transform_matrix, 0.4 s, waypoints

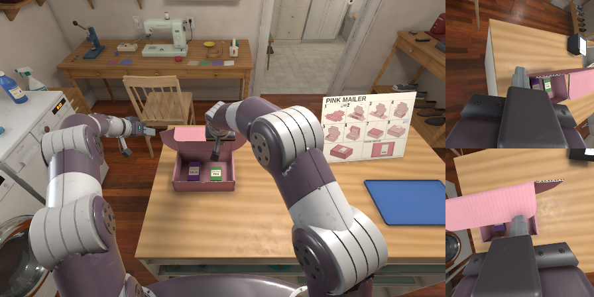R 583 7 1087, 48 0 -88, 0 -100 1, 0. L 665 287 1052, 59 -44 -68, -28 -90 34, 0. Base. Head 0 47. Camera 22 2 1649, 68 0 -73, 0 -100 0
right matrix: 0.880 0.002 0.476 0.583 0.005 -1.000 -0.004 0.007 0.476 0.006 -0.880 1.087; gripper: 0.000
left matrix: 0.761 -0.281 0.585 0.665 0.008 -0.898 -0.440 0.287 0.649 0.339 -0.681 1.052; gripper: 0.000
base: 0.000 0.000 0.000
head: -0.001 0.821

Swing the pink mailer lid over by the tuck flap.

right matrix: 0.890 0.015 0.456 0.597 0.008 -1.000 0.016 0.007 0.456 -0.010 -0.890 1.052
left matrix: 0.760 -0.281 0.586 0.666 0.008 -0.898 -0.440 0.287 0.650 0.339 -0.680 1.051
head: 0.001 0.821
